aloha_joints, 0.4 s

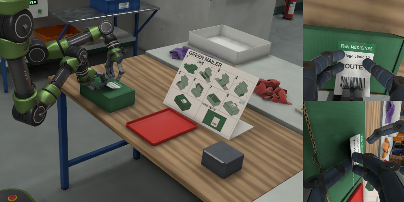R joints -24 4 115 -6 -102 17, 581 -51 890, 84 8 -53, 53 5 85, 0, tips 0 -8 145, 12 5 145, -12 4 145. L joints -19 39 73 36 -92 120, 657 -42 902, 2 0 -100, 7 -100 0, 29, tips 0 24 145, 12 -23 147, -12 -23 146. Torso joints 564. Base. Camera -438 -1547 1748, 59 66 -46, 77 -64 7
[-0.328, 0.676, 1.269, 0.628, -1.605, 2.094, 0.23, 0.000, 0.024, 0.145, 0.012, -0.023, 0.147, -0.012, -0.023, 0.146, -0.426, 0.070, 2.013, -0.108, -1.784, 0.296, 0.00, 0.000, -0.008, 0.145, 0.012, 0.005, 0.145, -0.012, 0.004, 0.145, 0.564, 0.000, 0.000, 0.000]

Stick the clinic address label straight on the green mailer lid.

[-0.334, 0.677, 1.267, 0.623, -1.602, 2.099, 0.23, 0.000, 0.024, 0.145, 0.012, -0.023, 0.147, -0.012, -0.022, 0.146, -0.422, 0.077, 2.008, -0.099, -1.799, 0.296, 0.00, 0.000, 0.000, 0.141, 0.012, -0.004, 0.141, -0.012, -0.003, 0.142, 0.564, 0.000, 0.000, 0.000]
